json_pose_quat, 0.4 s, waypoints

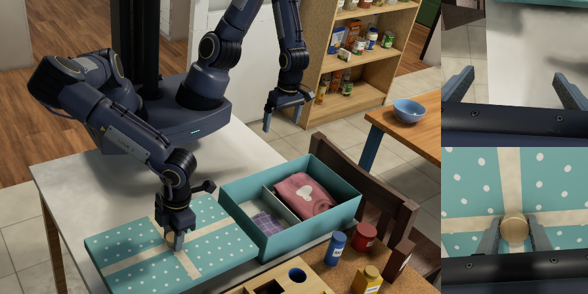R 537 -201 105, 0 -1 -100, 100 4 0, 37. L 311 296 176, 0 0 -100, 1 -100 0, 110. Base. Camera 1202 -579 945, -66 48 -58, 53 84 10
{"right": {"position": [0.537, -0.201, 0.105], "rotation": [0.004, 0.691, 0.722, -0.002], "gripper": 0.037}, "left": {"position": [0.311, 0.296, 0.176], "rotation": [0.001, -1.000, -0.004, -0.002], "gripper": 0.110}, "base": [0.000, 0.000, 0.000]}

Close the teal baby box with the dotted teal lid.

{"right": {"position": [0.535, -0.188, 0.167], "rotation": [0.004, 0.692, 0.722, -0.002], "gripper": 0.020}, "left": {"position": [0.311, 0.295, 0.176]}}
